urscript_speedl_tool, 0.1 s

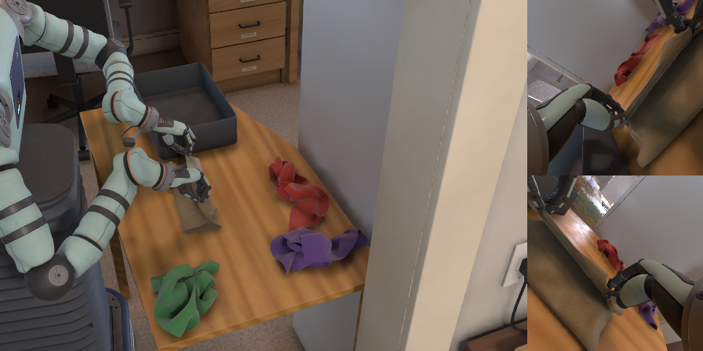R -153 1014 1174, 26 96 10, 87 -28 41, 0, tips 13 36 103, 21 43 105, 4 44 104. L -200 1011 1349, 26 96 10, -96 27 -9, 0, tips 15 -37 103, 19 -48 105, 3 -43 103. Base. Camera 1877, 0 63 78, 100 0 0

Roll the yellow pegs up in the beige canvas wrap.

speedl(in_tool([0.007, -0.036, 0.012, -0.13, -0.01, 0.00]), a=5) # right
rq_move(255) # right
set_thumb([0.000, 0.000, 0.000]) # right
set_index([0.000, 0.000, 0.000]) # right
set_middle([0.000, 0.000, 0.000]) # right
speedl(in_tool([0.000, 0.040, 0.018, 0.13, -0.05, 0.00]), a=5) # left
rq_move(255) # left
set_thumb([0.000, 0.000, 0.000]) # left
set_index([0.000, 0.000, 0.000]) # left
set_middle([0.000, 0.000, 0.000]) # left
set_base([0.000, 0.000, 0.00])
